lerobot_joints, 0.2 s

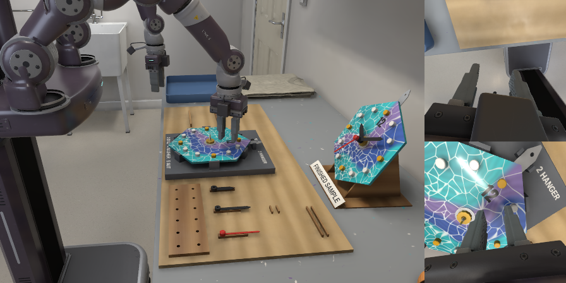R joints -10 41 25 72 1 40 130, 524 -106 89, 1 1 -100, 86 -51 0, 30. L joints 14 5 36 121 0 18 -30, 314 252 130, 0 0 -100, -29 -96 0, 51. Torso joints 722. Base. Camera 379 -992 530, 10 88 -46, 99 -11 0
{"right_j1.pos": -9.9, "right_j2.pos": 41.4, "right_j3.pos": 25.5, "right_j4.pos": 72.2, "right_j5.pos": 0.8, "right_j6.pos": 40.5, "right_j7.pos": 130.2, "right_grip.pos": 32, "left_j1.pos": 13.8, "left_j2.pos": 5.0, "left_j3.pos": 35.9, "left_j4.pos": 121.1, "left_j5.pos": -0.5, "left_j6.pos": 18.1, "left_j7.pos": -30.3, "left_grip.pos": 54, "t1.pos": 721.8, "forward.pos": 0.0, "left.pos": 0.0, "turn_left.pos": 0.0}

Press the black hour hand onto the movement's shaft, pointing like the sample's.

{"right_j1.pos": -3.1, "right_j2.pos": 36.6, "right_j3.pos": 28.6, "right_j4.pos": 78.1, "right_j5.pos": 0.6, "right_j6.pos": 36.7, "right_j7.pos": 140.0, "right_grip.pos": 32, "left_j1.pos": 13.7, "left_j2.pos": 5.0, "left_j3.pos": 35.9, "left_j4.pos": 121.1, "left_j5.pos": -0.6, "left_j6.pos": 18.0, "left_j7.pos": -30.1, "left_grip.pos": 54, "t1.pos": 721.8, "forward.pos": 0.2, "left.pos": -0.2, "turn_left.pos": 0.0}
